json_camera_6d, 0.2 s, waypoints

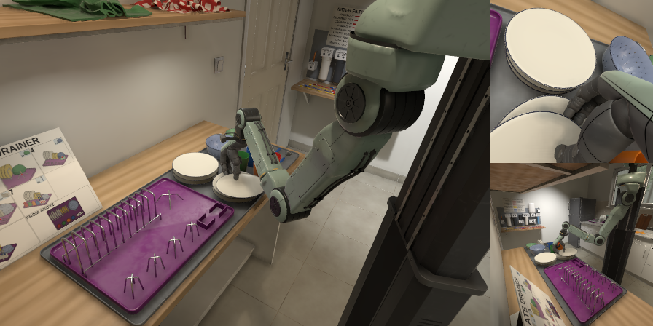R -50 44 1196, 6 96 28, -49 -21 85, 42, tips 19 26 148, 31 87 150, 8 87 150, -14 48 80. Base. Camera 726, 9 -85 -52
{"arm": {"position": [-0.050, 0.044, 1.196], "rotation": [-0.870, 0.192, -0.454, -0.488, -0.214, 0.846], "gripper": 0.042, "thumb": [0.019, 0.026, 0.148], "index": [0.031, 0.087, 0.150], "middle": [0.008, 0.087, 0.150], "ring": [-0.014, 0.048, 0.080]}, "base": [0.000, 0.000, 0.000]}

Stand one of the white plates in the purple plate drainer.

{"arm": {"position": [-0.042, 0.052, 1.184], "rotation": [-0.870, 0.189, -0.455, -0.484, -0.153, 0.862], "gripper": 0.042, "thumb": [0.020, 0.026, 0.148], "index": [0.031, 0.086, 0.150], "middle": [0.008, 0.087, 0.150], "ring": [-0.014, 0.048, 0.080]}, "base": [0.000, 0.000, 0.000]}
